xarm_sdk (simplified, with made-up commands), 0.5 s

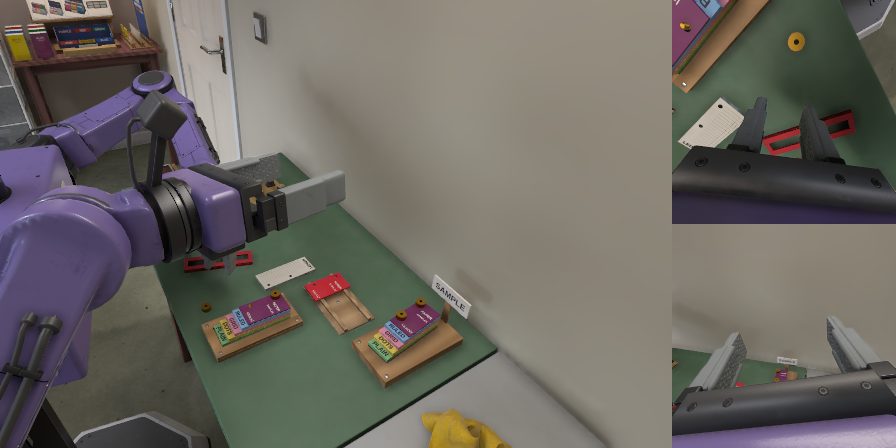R 427 -296 488, 93 35 -7, 36 -91 20, 94. L 364 82 74, 0 1 -100, -76 65 0, 40. Base. Camera 312 -662 708, 32 74 -59, 93 -37 4
right.set_servo_cartesian([426.7, -296.1, 488.5, 109.2, -77.6, 92.1])
right.set_gripper_position(850)
left.set_servo_cartesian([363.8, 81.8, 74.0, 179.8, 0.5, -130.4])
left.set_gripper_position(360)
base.move(0.0, 0.0, 0.0)

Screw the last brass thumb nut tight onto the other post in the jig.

right.set_servo_cartesian([426.7, -296.1, 488.4, 109.1, -77.6, 92.2])
left.set_servo_cartesian([317.6, 34.4, 53.2, 179.8, 0.1, -124.9])
base.move(-0.3, 0.0, 0.0)
